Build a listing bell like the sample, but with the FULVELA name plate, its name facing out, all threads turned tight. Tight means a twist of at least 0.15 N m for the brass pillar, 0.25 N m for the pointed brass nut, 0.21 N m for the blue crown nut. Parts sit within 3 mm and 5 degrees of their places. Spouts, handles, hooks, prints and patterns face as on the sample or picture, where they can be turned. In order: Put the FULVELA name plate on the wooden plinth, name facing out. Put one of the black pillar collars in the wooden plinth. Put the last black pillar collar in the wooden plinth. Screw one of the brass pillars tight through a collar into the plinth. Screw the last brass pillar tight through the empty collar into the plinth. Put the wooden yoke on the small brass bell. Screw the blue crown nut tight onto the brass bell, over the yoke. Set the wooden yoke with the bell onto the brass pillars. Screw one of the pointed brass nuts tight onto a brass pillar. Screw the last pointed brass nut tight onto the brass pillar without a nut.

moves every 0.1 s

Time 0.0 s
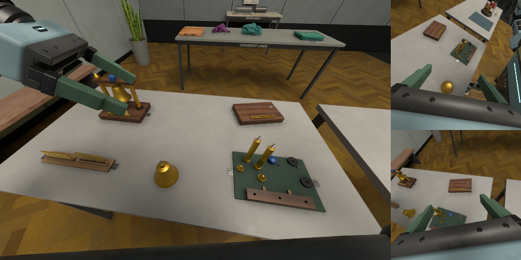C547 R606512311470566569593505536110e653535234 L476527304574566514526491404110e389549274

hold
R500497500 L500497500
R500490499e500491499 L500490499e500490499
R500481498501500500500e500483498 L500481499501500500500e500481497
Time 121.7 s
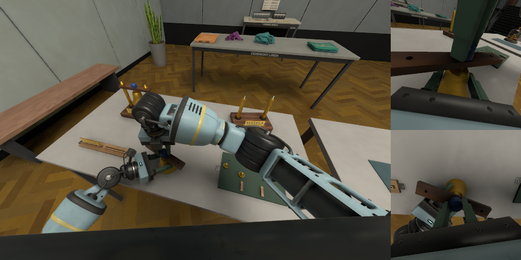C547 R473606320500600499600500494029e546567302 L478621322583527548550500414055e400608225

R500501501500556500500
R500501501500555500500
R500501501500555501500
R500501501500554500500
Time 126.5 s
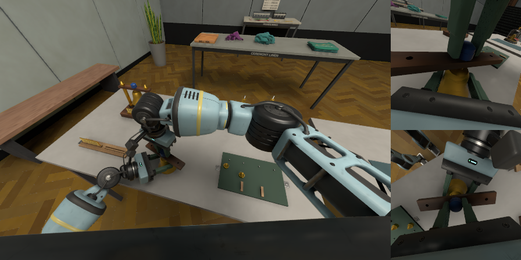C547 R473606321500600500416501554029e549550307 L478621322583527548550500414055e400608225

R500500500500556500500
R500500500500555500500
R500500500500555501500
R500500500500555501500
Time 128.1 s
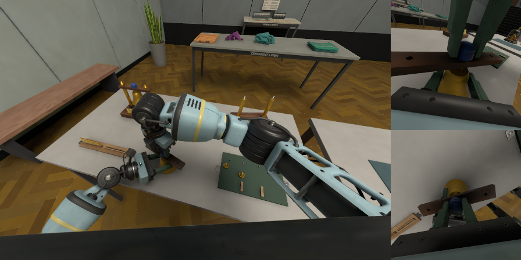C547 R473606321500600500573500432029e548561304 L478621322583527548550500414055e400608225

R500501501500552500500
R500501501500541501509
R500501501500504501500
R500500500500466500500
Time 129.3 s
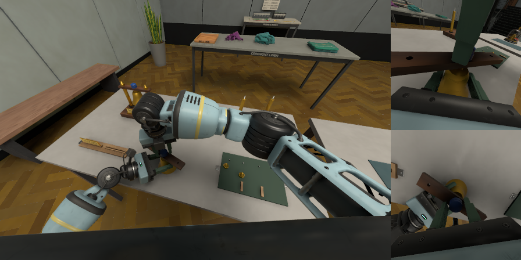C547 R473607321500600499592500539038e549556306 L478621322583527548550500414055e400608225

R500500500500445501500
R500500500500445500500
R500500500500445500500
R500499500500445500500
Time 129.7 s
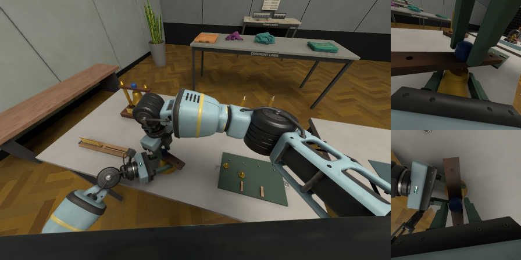C547 R473607321500600499543501590038e549553307 L478621322583527548550500414055e400608225

R500500500500445500500
R500500500500445500500
R500500500500444501500
R500500500500445501500
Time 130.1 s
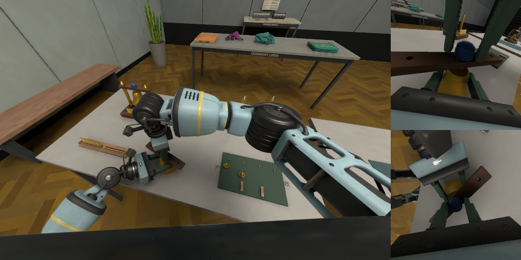C547 R474607321500600499452501588038e549550307 L478621322583527548550500414055e400608225

R500500500500445500500
R500500500500445500500
R500500500500445500500
R500500500500445500500
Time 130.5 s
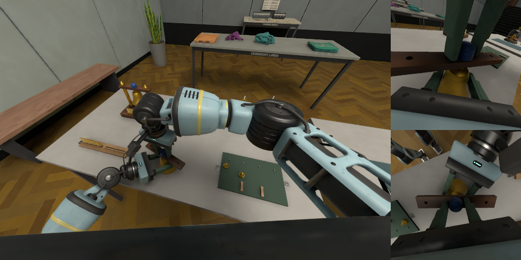C547 R474607321500600499406500534038e549549308 L478621322583527548550500414055e400608225

R500499500500445500500
R500500500500445500500
R500500500500445500500
R500500500500445500500
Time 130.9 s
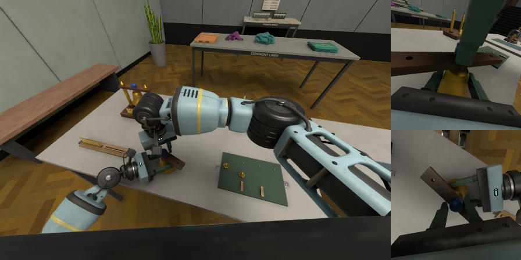C547 R474606321500600499417500445038e549547308 L478621322583527548550500414055e400608225

R500500500500448500500
R500500499500454500500
R500500500500472500500
R500500500
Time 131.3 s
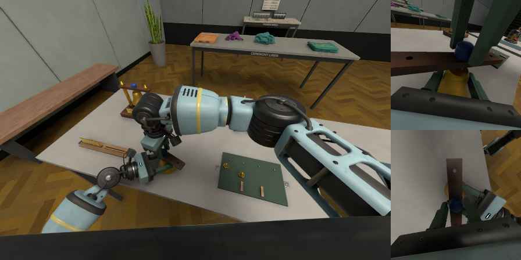C547 R474606321500600499464500407038e549546308 L478621322583527548550500414055e400608225

R500500500500499500500
hold
R500500500500504500488
R500500500500523500500
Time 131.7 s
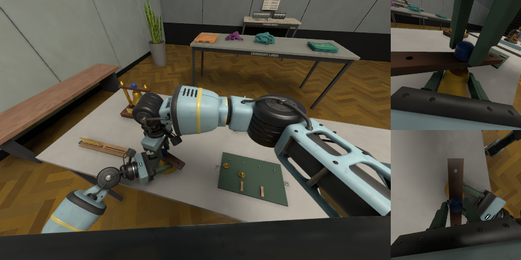C547 R474606321500600499465499406033e549546308 L478621322583527548550500414055e400608225

R500500500500544500500
R500500500500553500500e501506500
R500500500500555500500
R500500500500555500500
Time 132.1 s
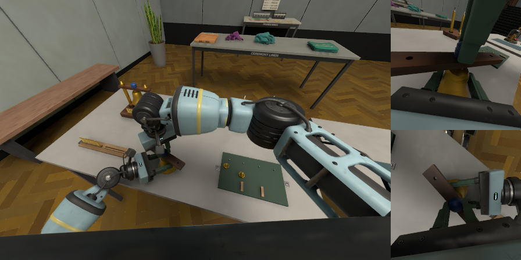C547 R473606320500600499411500454029e549548308 L478620322583527548550500414055e400608225

R500500500500555500500
R500500500500555500500
R500500500500556500500
R500500500500555500500
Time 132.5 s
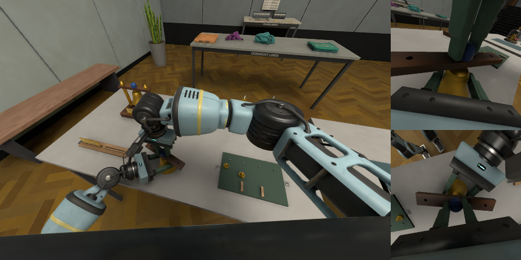C547 R473606320500600499406500534029e549549307 L478620322583527548550500414055e400608225

R500500500500555500500
R500500500500555500500
R500500500500555500500
R500500500500555500500e499508498
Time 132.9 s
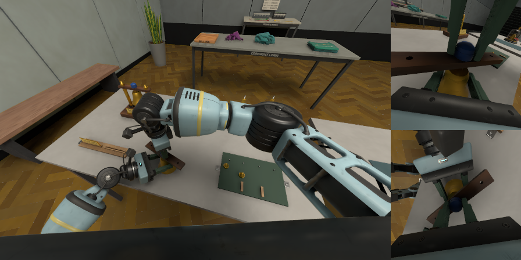C547 R473606320500600500462500592029e550550307 L478620322583527548550500414055e400608225

R500500500499556500500
R500500500499555500500
R500500500500555500500
R500500500500555500500
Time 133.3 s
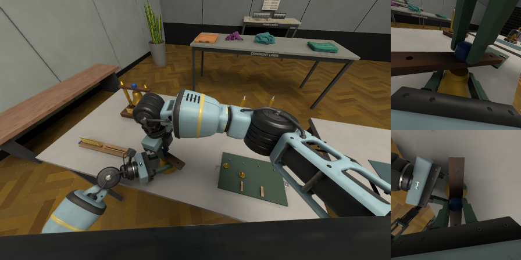C547 R473607321500600500542500591029e549554307 L478621322583527548550500414055e400608225

R500500501499555500500
R500500501499555500500
R500500500500555500500
R500500500500555500500
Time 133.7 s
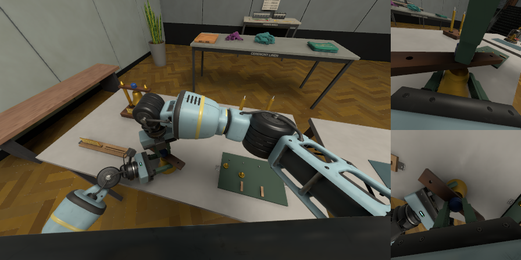C547 R473607321500600500595500530029e549556306 L478621322583528548550500414055e400608226

R500500500499556500500
R500500501499556500500e498511497
R500500501500555500500
R500500501500555500500
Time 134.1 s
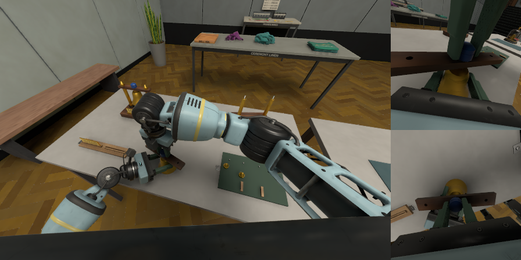C547 R473606320500600499586499449029e548560305 L478620322583527548550500414055e400608225

R500500501500554500500
R500500501500552500500
R500500500500542500509
R500500500500505500500
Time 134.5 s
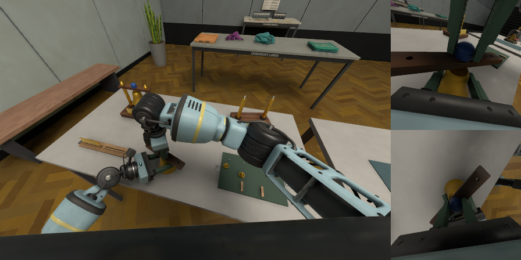C547 R473606321500600499529499404035e547563304 L478620322583527548550500414055e400608225

R500500500500466500500
R500500500501448500500
R500500500500445501500
R500500500500445500500
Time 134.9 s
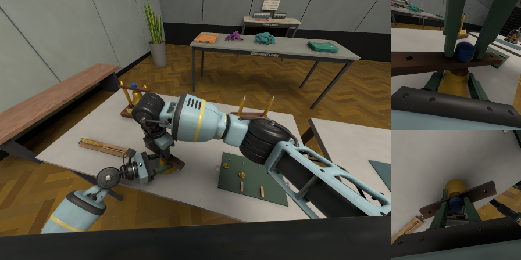C547 R473606320500600499581500441038e548560305 L478620322583527548550500414055e400608225

R500500500500445500500
R500500500500445500500
R500500500500445500500
R500500500500445500500
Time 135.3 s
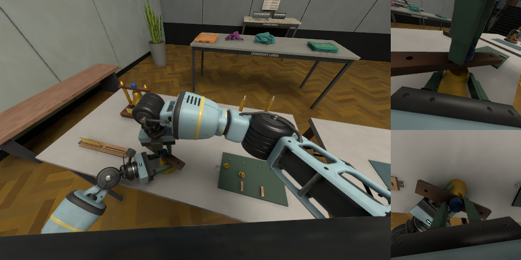C547 R473606321500600500598500520038e549556306 L478620322583527548550500414055e400608225

R500500500500445501500
R500500500500445501500
R500500500500445500500
R500500500500445500500
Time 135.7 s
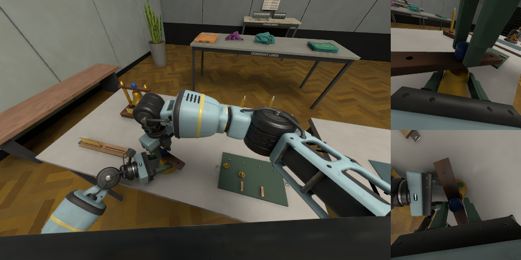C547 R473607321500600499552501586038e549553307 L478620322583527548550500414055e400608225

R500500500500445500500
R500500500500445500500
R500500499500445500500
R500500500500445500500
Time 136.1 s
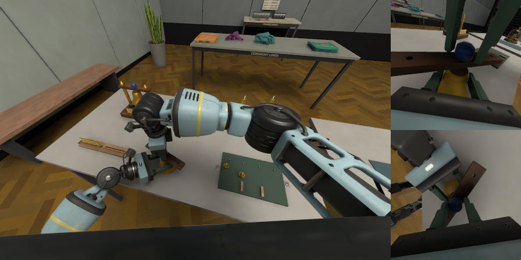C547 R473607320500600499472501596038e549551307 L478620322583527548550500414055e400608225

R500500500500445500500
R500499500500445501500
R500500500500445501500
R500500500500445500500
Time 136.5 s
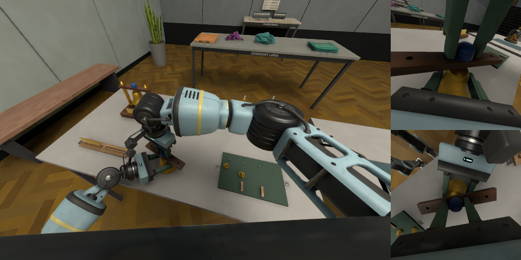C547 R474607321500600499410500544038e550549308 L478620322583527548550500414055e400608225

R500500500500445500500
R500500500500445500500
R500500500500446500500
R500500500500454500500
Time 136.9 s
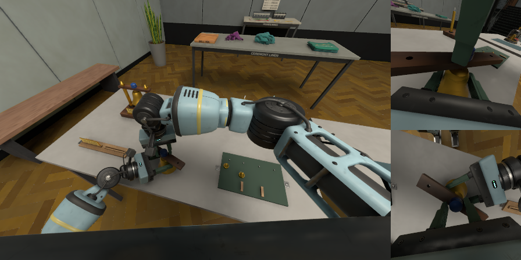C547 R473606321500600499407500464038e549547308 L478620322583527548550500414055e400608225

R500500500500465500500
R500500500500480500500
hold
R500500500500499500500
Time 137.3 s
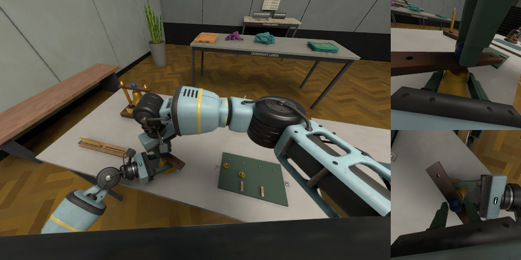C547 R473607321500600499424500435038e549547308 L478620322583527548550500414055e400608225

hold
R500500500500504500488
R500500500500523500500
R500500500500544500500
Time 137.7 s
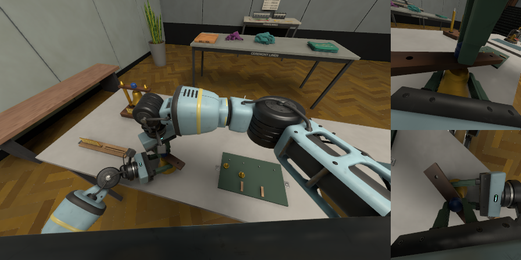C547 R473607321500600499416500447029e549547308 L478620322583527548550500414055e400608225

R500500500500553500500
R500500500500555500500e500506499
R500500500500555500500
R500500500500555500500
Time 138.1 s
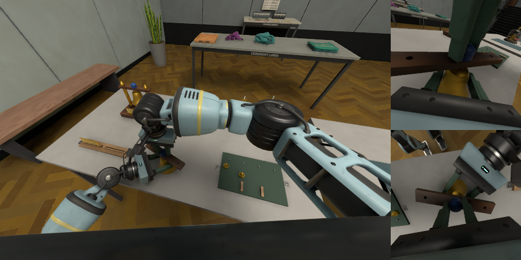C547 R473607321500600499403500525029e549549307 L478621322583527548550500414055e400608225

R500500500500555500500
R500500500500556500500
R500500500500556500500
R500500500499555500500
